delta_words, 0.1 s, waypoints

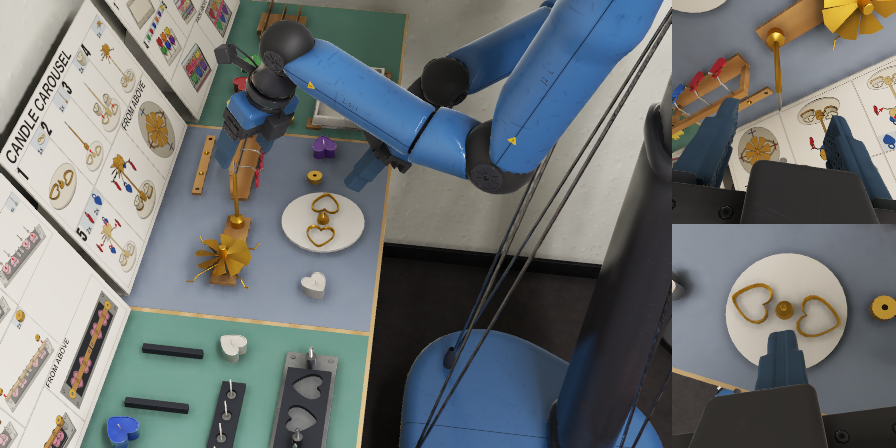R 62 1050 1157, -59 79 -18, -30 -1 95, 0. L -113 947 1112, -31 94 16, -74 -13 -66, 70. Base. Camera 1954, 2 70 71, 100 -3 0

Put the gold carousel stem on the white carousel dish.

R right 0 tipaway 0 L left 1 away 3 tipaway 1 ccw 2 tipright 1 B501500500
